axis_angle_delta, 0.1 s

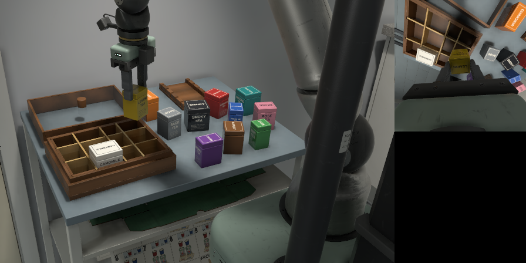R 481 205 172, 0 -1 -100, 54 -84 0, 45. Base. Camera -416 553 620, 75 -44 -50, -48 -88 4

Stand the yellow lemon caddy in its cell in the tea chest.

position: 1.1 4.9 0.1; rotation: 0.07 -0.02 -1.00 7.5; gripper: 3.4
base: 0.0 0.0 0.0
